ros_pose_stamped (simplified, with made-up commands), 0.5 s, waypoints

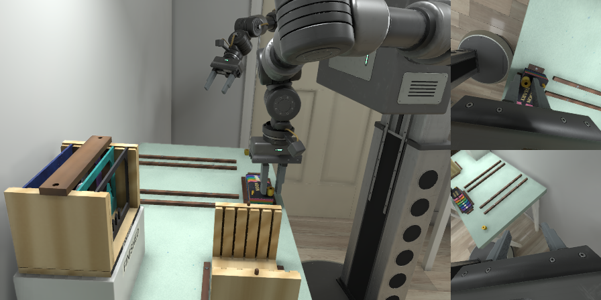R 415 -366 167, 50 50 -71, 71 -70 1, 63. L 379 172 52, 0 0 -100, 100 -10 0, 24. Camera 662 876 441, -22 -90 -37, -98 21 6
right_pose: {position: {x: 0.4146, y: -0.3659, z: 0.1672}, orientation: {x: -0.852, y: -0.356, z: -0.355, w: 0.145}}
right_gripper: {position: 0.0632}
left_pose: {position: {x: 0.3788, y: 0.1723, z: 0.0518}, orientation: {x: 0.740, y: 0.672, z: 0.002, w: 0.000}}
left_gripper: {position: 0.0241}

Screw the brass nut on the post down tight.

right_pose: {position: {x: 0.4148, y: -0.3655, z: 0.1672}, orientation: {x: -0.852, y: -0.355, z: -0.355, w: 0.145}}
left_pose: {position: {x: 0.3790, y: 0.1724, z: 0.0520}, orientation: {x: 0.268, y: 0.963, z: 0.002, w: 0.000}}
